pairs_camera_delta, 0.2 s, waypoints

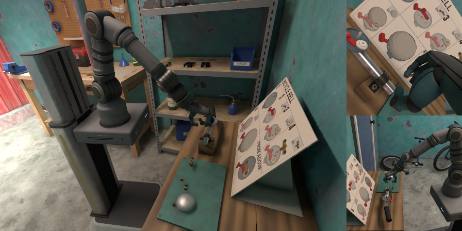R 108 44 668, 11 87 49, 97 3 -26, 14, tips 14 21 90, 14 58 92, 5 37 62. Base. Camera 506, -7 -86 -50

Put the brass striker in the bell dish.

position x=-32 y=+42 z=-44 rotation rx=-0.5 ry=-3.7 rz=-4.1 grip=+1 thumb thumb_x=+0 thumb_y=+0 thumb_z=-1 index index_x=+0 index_y=+0 index_z=+0 middle middle_x=+0 middle_y=+0 middle_z=+0 | base forward=+0 left=+0 turn_left=+0.0
